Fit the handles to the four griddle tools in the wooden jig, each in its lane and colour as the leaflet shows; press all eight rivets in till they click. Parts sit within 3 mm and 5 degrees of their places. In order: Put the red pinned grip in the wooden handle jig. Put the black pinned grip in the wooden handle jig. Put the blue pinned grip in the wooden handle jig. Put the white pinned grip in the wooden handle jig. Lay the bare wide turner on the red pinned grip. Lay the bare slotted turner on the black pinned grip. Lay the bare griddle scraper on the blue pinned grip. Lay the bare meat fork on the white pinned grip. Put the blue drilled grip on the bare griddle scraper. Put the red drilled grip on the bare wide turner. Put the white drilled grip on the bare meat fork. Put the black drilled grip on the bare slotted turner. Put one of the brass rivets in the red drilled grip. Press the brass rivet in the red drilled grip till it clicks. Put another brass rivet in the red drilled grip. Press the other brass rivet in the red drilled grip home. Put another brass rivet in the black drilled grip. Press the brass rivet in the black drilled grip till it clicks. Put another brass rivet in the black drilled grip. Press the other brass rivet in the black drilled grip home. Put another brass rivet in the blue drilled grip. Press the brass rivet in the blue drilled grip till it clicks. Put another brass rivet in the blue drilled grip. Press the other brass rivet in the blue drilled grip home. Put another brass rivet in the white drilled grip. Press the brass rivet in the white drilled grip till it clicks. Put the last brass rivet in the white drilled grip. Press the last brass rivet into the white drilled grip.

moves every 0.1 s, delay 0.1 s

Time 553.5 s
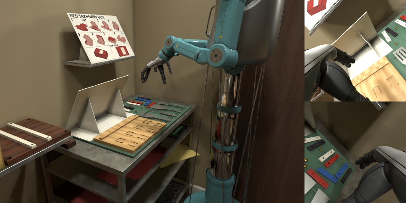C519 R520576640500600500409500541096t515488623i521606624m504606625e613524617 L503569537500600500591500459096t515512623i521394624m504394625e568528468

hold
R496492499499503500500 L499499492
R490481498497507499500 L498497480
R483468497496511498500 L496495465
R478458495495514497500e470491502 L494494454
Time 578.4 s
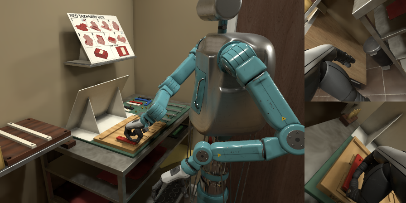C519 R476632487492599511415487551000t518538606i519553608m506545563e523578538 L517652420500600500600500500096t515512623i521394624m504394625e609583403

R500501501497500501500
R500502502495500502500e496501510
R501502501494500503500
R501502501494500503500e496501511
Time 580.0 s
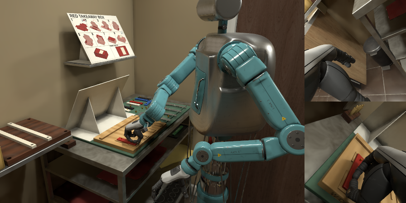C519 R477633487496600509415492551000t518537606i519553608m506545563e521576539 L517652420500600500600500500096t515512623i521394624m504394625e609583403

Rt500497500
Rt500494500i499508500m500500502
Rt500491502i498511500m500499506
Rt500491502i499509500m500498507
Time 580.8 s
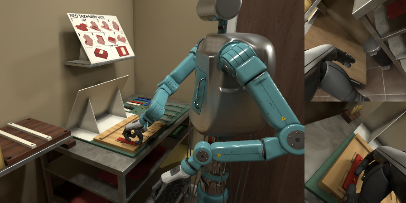C519 R477633487496600509415492551013t517526606i518564608m506543572e521576539 L517652420500600500600500500096t515512623i521394624m504394625e609583403

Rt500499500
Rt499500500
Rt500501500
hold
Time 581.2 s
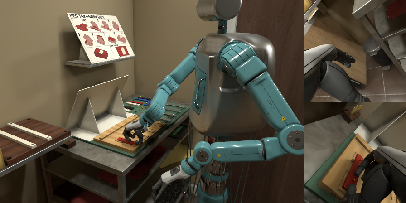C519 R477633487496600509415492551013t517525605i518564608m506544574e521576539 L517652420500600500600500500096t515512623i521394624m504394625e609583403

Rt500501501
R500498501499500500500t500502501
R500487502496500501500e490494513
R501475506492500502500t500502501e483491525
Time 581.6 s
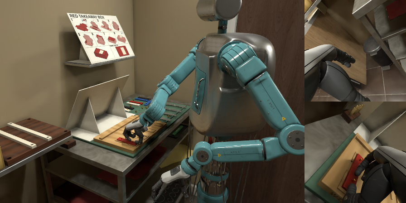C519 R477633487496600508415493552012t517527606i518564608m506544574e521576539 L517652420500600500600500500096t515512623i521394624m504394625e609583403

R504470521491500501500t500502500e480490541
R509473536492500500500t500502500e485493553
R512482547494500500500e494499559
R513491552495500500500e503502561
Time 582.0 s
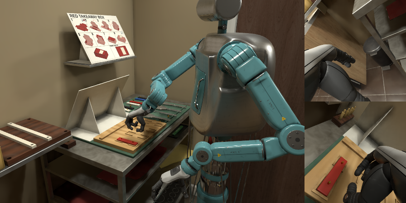C519 R479621497494600495415497552009t517529606i518564608m506544574e514573556 L517652420500600500600500500096t515512623i521394624m504394625e609583403

R513496553496500499500e509501560
R512496553e512498557
R512496553500499499500e513495553
R513496552502499499500e515491550
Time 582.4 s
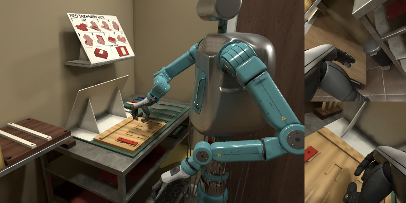C519 R485619520494599490414500552009t517530606i518564608m506544574e517573581 L517652420500600500600500500096t515512623i521394624m504394625e609583403

R513496552503500498500e518488547
R513496552503500498500e521485546
R513496552502500498500e524483545
R513495551503500498500e526480544
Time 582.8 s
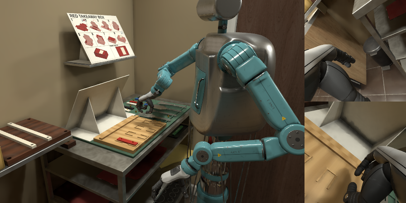C519 R490617542496600493414500551009t517530606i518564608m506544574e524568602 L517652420500600500600500500096t515512623i521394624m504394625e609583403

R513495551503500498500e529477542
R512496549503500498500e532475539
R510497541503500498500e527478529
R507497529504500499500
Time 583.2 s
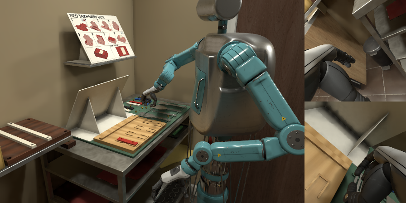C519 R495615562499600497414500551009t517530606i518564608m506544574e537559621 L517652420500600500600500500096t515512623i521394624m504394625e609583403

R503499515
R501500505501500499500
hold
hold
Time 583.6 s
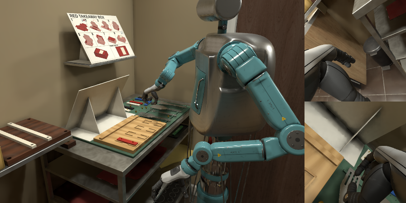C519 R497614570500600500414500551009t517530606i518564608m506544574e542554626 L517652420500600500600500500096t515512623i521394624m504394625e609583403

R499499500 L500499500
R499495500e506503499 L500495500e501496502
R500487500e513504498 L500487500e502490503
R501480500e515500497 L500480500e502484503
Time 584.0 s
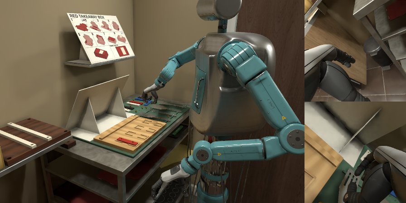C519 R497613570500600500414500551009t517530606i518564608m506544574e543555626 L517650420500600500600500500096t515512623i521394624m504394625e609582403

R501475500500500501500e515497496 L500475500e502481501
R500476500e513495496 L500476500e502480501
R500479500e511493495 L500479500e501481501
R499480500e510493494 L500480500e501481502
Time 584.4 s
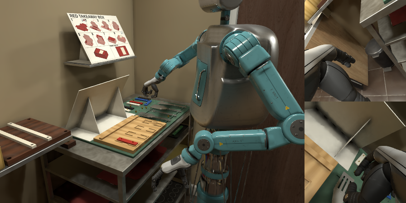C519 R497602570500600500414500551009t517530606i518564608m506544574e549554624 L517640420500600500600500500096t515512623i521394624m504394625e610575404

R500480500e511495493 L500479500e501481502
R500483500e513498492 L500482500e501482502
R500490500e515503490 L500490500e500486503
Re511507492 L500497500
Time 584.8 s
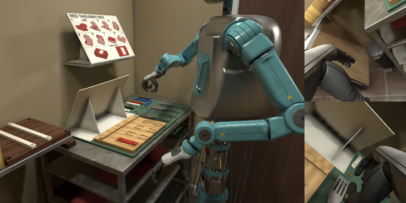C519 R497594570500600500414500551009t517530606i518564608m506544574e554551622 L517632420500600500600500500096t515512623i521394624m504394625e610566404

hold
hold
hold
hold
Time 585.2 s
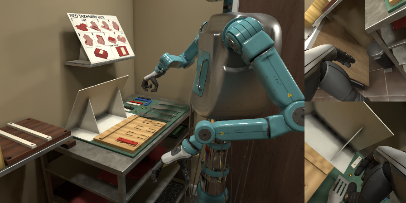C519 R497594570500600500414500551009t517530606i518564608m506544574e557553620 L517632420500600500600500500096t515512623i521394624m504394625e610565405

Re504506496
Re512517488
Re518526481
Re520528477
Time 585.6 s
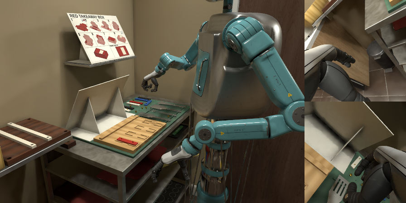C519 R497594570500600500414500551009t517530606i518564608m506544574e559556618 L517631420500600500600500500096t515512623i521394624m504394625e610565405

Re520528473
Re519527469
R500500500e519526466
Re517524463
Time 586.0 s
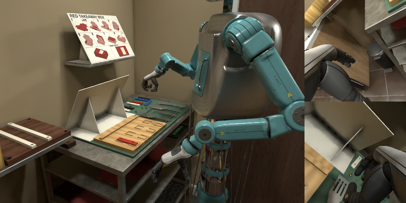C519 R497594570500600500414500551009t517530606i518564608m506544574e568568607 L517631420500600500600500500096t515512623i521394624m504394625e610565405

Re516522460
Re515520457
Re513517454
Re510513458
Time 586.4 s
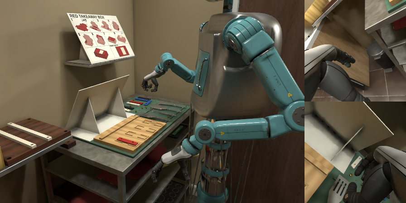C519 R497594570500600500414500551009t517530606i518564608m506544574e576578590 L517632420500600500600500500096t515512623i521394624m504394625e610565405

R500500500501500500500
hold
R500500500
hold
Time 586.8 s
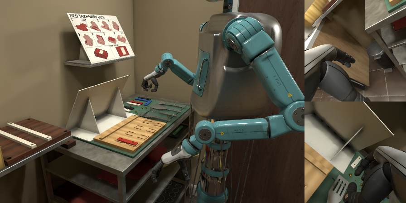C519 R497594570500600500414500551009t517530606i518564608m506544574e578581579 L517631420500600500600500500096t515512623i521394624m504394625e610565405

hold
R500504514
R499509529
R499513542500500501500
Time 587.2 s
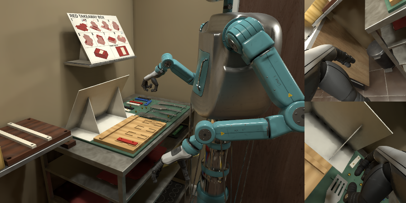C519 R497595574500600501414500551009t517530606i518564608m506544574e579581581 L517632420500600500600500500096t515512623i521394624m504394625e610565405

R499515550
R499516554501500501500
R498516554501500502500
R498516554501499502500
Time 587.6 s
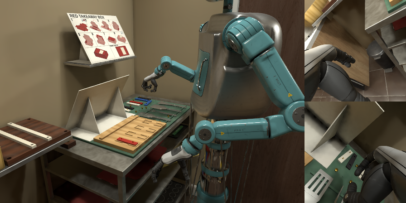C519 R496602595499600501414499550009t517530606i518564608m506544574e586577590 L517631420500600500600500500096t515512623i521394624m504394625e610565405

R499516554
R499516554501500501500
R499516553501500502500
R499516553
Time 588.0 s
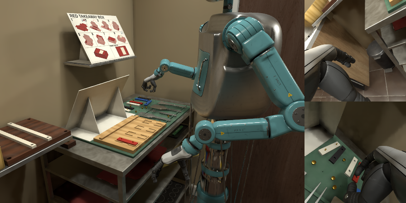C519 R495608616497600501413497550009t517530606i518564608m506544574e590572600 L517631420500600500600500500096t515512623i521394624m504394625e610565405

R499516554501500501500
R499516554502500501500
R499516553
R498518552501500502500
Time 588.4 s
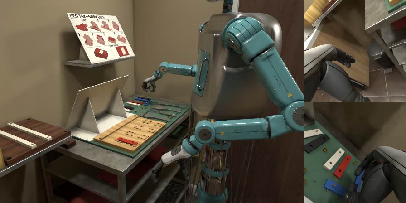C519 R494616642496600503413495549009t517530606i518564608m506544574e588567608 L517631420500600500600500500096t515512623i521394624m504394625e610565405

R498521551
R498527548
R499530545501500501500
R500526536
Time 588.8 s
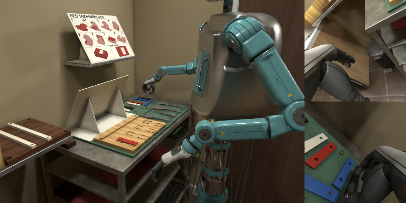C519 R493626663494600503413493549009t517530606i518564608m506544574e579562615 L517631420500600500600500500096t515512623i521394624m504394625e610565405

R500520525
R499511513
hold
R500501500
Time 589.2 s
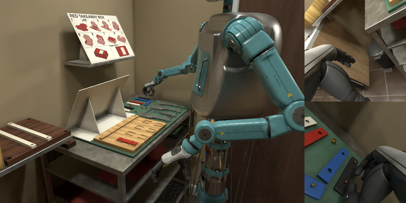C519 R493633673493600504413492549009t517530606i518564608m506544574e568559617 L517631420500600500600500500096t515512623i521394624m504394625e610565405

hold
hold
hold
hold
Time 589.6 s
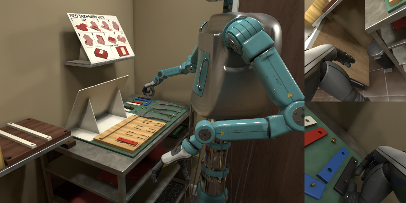C519 R493633673493600504413492549009t517530606i518564608m506544574e568559617 L517631420500600500600500500096t515512623i521394624m504394625e610565405

R498507496
R497513494
R497513496
R499510499
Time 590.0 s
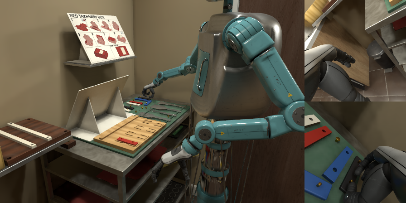C519 R492637671493600504413492549009t517530606i518564608m506544574e566560616 L517631420500600500600500500096t515512623i521394624m504394625e610565405

R500506500
hold
hold
Rt500502501i500497500
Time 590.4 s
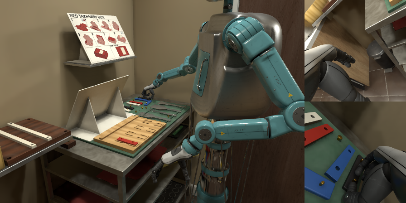C519 R492638671493600504413492549009t517530606i518564608m506544574e563560615 L517631420500600500600500500096t515512623i521394624m504394625e610565405

Rt500504501i500495500
hold
Rt500503500i500495500
Rt500502500i500495500
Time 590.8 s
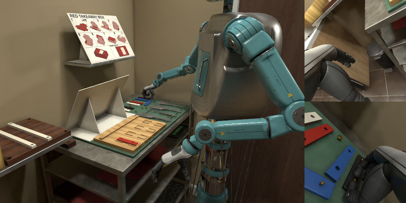C519 R492638671493600504413492549004t517533606i518560608m506544574e563560615 L517632420500600500600500500096t515512623i521394624m504394625e610565405

Rt500502500i500495500
Rt500502501i500495500
Rt501502501i501495500
Rt500499500i500499499
